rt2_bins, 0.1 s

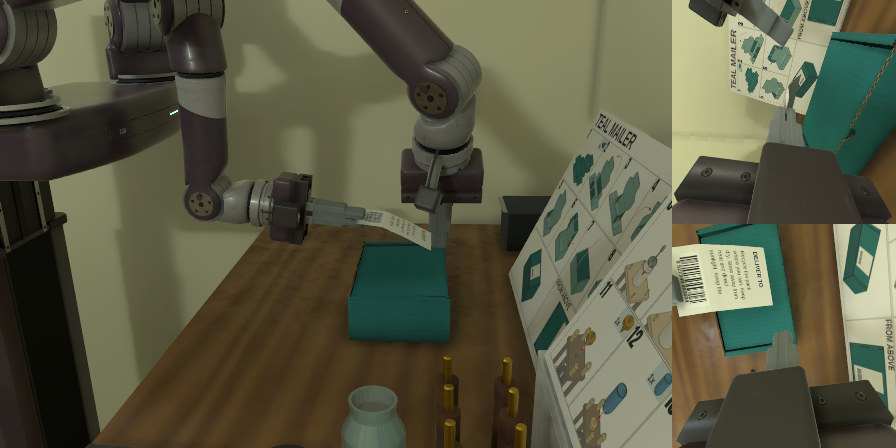R 570 -94 951, -1 41 -91, 100 2 0, 0. L 451 -13 947, 99 1 -14, -14 -1 -99, 0. Base. Camera 565 -874 1225, -16 94 -31, 99 15 -4

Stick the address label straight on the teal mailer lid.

0 127 141 123 128 128 128 255 131 127 114 128 128 128 255 128 128 128
